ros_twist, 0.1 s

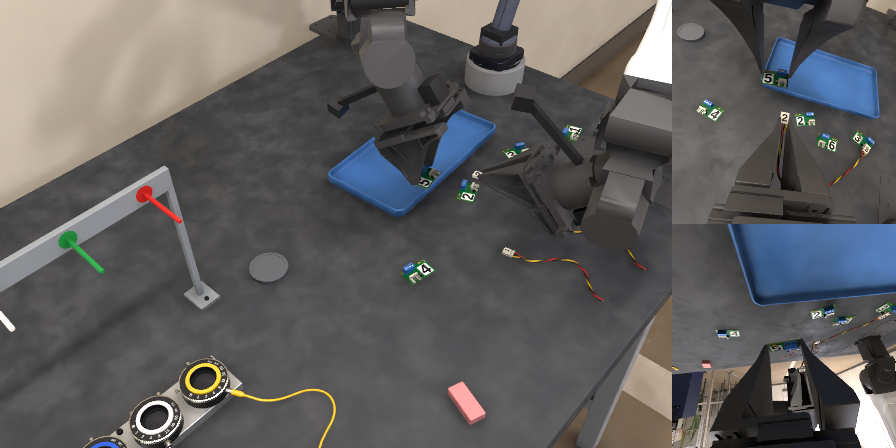R 343 139 79, -17 52 -84, -95 -30 2, 39. L 302 221 91, 19 -75 -63, -97 -24 0, 9. Camera 871 606 652, -45 -56 -69, -74 67 -5

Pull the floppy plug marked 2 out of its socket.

right_twist: {linear: {x: 0.007, y: -0.105, z: -0.007}, angular: {x: 0.06, y: -0.05, z: -0.04}}
right_gripper: {position: 0.029}
left_twist: {linear: {x: -0.101, y: 0.025, z: 0.009}, angular: {x: 0.58, y: 0.07, z: -0.39}}
left_gripper: {position: 0.000}
